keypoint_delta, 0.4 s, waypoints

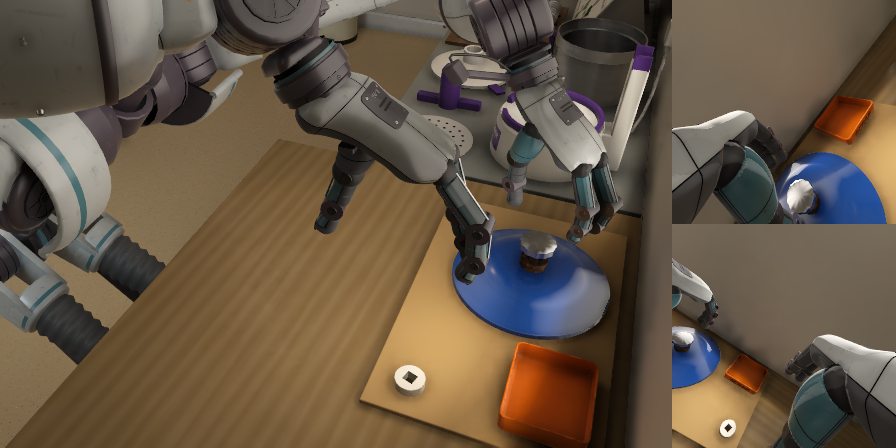R 55 408 475, 0 100 0, 93 0 -38, 119, tips 21 -14 152, 30 130 154, 6 130 155. L 274 537 676, 1 100 1, -68 0 74, 76, tips 22 -10 153, 30 -106 155, 6 -107 154. Base. Camera 676, 0 64 77, 100 1 0

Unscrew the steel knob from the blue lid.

R500500500501500499501500499t500500500 L499504504553500525443500467t500501500i500500500m500500500 B500500500
